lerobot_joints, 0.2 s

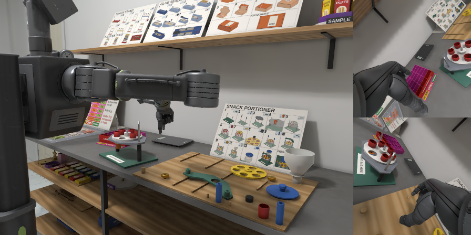R joints 83 75 -87 137 59 -61 47, 428 -204 196, 1 0 -100, 92 38 1, 37, tips 13 5 105, 13 73 106, 5 37 62, -9 34 55, -18 33 50. L joints 120 76 -103 108 95 -66 10, 503 321 331, 0 0 -100, -92 39 0, 54, tips 13 6 104, 12 -85 105, 5 -36 62, -8 -34 55, -18 -32 50. Torso joints 753. Base. Camera -448 -795 420, 85 50 -16, 51 -86 1
{"right_j1.pos": 83.1, "right_j2.pos": 74.6, "right_j3.pos": -87.3, "right_j4.pos": 137.2, "right_j5.pos": 58.9, "right_j6.pos": -61.0, "right_j7.pos": 47.3, "right_grip.pos": 46, "right_thumb_x.pos": 12.5, "right_thumb_y.pos": 5.3, "right_thumb_z.pos": 104.6, "right_index_x.pos": 12.9, "right_index_y.pos": 73.2, "right_index_z.pos": 105.8, "right_middle_x.pos": 5.1, "right_middle_y.pos": 36.6, "right_middle_z.pos": 62.2, "right_ring_x.pos": -8.6, "right_ring_y.pos": 34.3, "right_ring_z.pos": 55.0, "right_little_x.pos": -17.9, "right_little_y.pos": 32.5, "right_little_z.pos": 49.9, "left_j1.pos": 119.6, "left_j2.pos": 75.6, "left_j3.pos": -102.9, "left_j4.pos": 108.0, "left_j5.pos": 95.4, "left_j6.pos": -66.3, "left_j7.pos": 10.3, "left_grip.pos": 67, "left_thumb_x.pos": 12.8, "left_thumb_y.pos": 6.1, "left_thumb_z.pos": 104.4, "left_index_x.pos": 12.3, "left_index_y.pos": -85.0, "left_index_z.pos": 105.1, "left_middle_x.pos": 5.3, "left_middle_y.pos": -36.4, "left_middle_z.pos": 61.9, "left_ring_x.pos": -8.2, "left_ring_y.pos": -33.9, "left_ring_z.pos": 55.3, "left_little_x.pos": -17.6, "left_little_y.pos": -32.4, "left_little_z.pos": 50.0, "t1.pos": 752.6, "forward.pos": 0.0, "left.pos": 0.0, "turn_left.pos": 0.0}

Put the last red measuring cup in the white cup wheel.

{"right_j1.pos": 81.6, "right_j2.pos": 88.2, "right_j3.pos": -90.2, "right_j4.pos": 138.3, "right_j5.pos": 59.3, "right_j6.pos": -54.7, "right_j7.pos": 41.8, "right_grip.pos": 46, "right_thumb_x.pos": 12.6, "right_thumb_y.pos": 4.7, "right_thumb_z.pos": 104.5, "right_index_x.pos": 13.0, "right_index_y.pos": 73.3, "right_index_z.pos": 105.8, "right_middle_x.pos": 5.5, "right_middle_y.pos": 37.0, "right_middle_z.pos": 62.2, "right_ring_x.pos": -8.7, "right_ring_y.pos": 34.4, "right_ring_z.pos": 54.3, "right_little_x.pos": -17.2, "right_little_y.pos": 32.6, "right_little_z.pos": 49.3, "left_j1.pos": 119.7, "left_j2.pos": 75.6, "left_j3.pos": -102.9, "left_j4.pos": 108.0, "left_j5.pos": 95.4, "left_j6.pos": -66.4, "left_j7.pos": 10.4, "left_grip.pos": 68, "left_thumb_x.pos": 12.8, "left_thumb_y.pos": 6.2, "left_thumb_z.pos": 104.4, "left_index_x.pos": 12.4, "left_index_y.pos": -85.0, "left_index_z.pos": 105.2, "left_middle_x.pos": 5.3, "left_middle_y.pos": -36.4, "left_middle_z.pos": 61.3, "left_ring_x.pos": -8.2, "left_ring_y.pos": -34.0, "left_ring_z.pos": 55.4, "left_little_x.pos": -17.9, "left_little_y.pos": -32.9, "left_little_z.pos": 49.6, "t1.pos": 752.3, "forward.pos": 0.0, "left.pos": 0.1, "turn_left.pos": 0.0}
